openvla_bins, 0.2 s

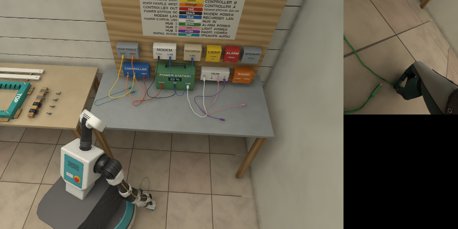R -190 819 2069, -18 68 71, 96 -3 27, 0, tips 13 35 124, 17 53 124, 7 44 66, -10 42 58, -22 41 52. Base. Camera 2168, 1 -60 -80

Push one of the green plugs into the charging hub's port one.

127 129 129 128 127 128 0 128 128 128 128 129 128 128 128 128 128 128 128 128 128 128 128 128 128
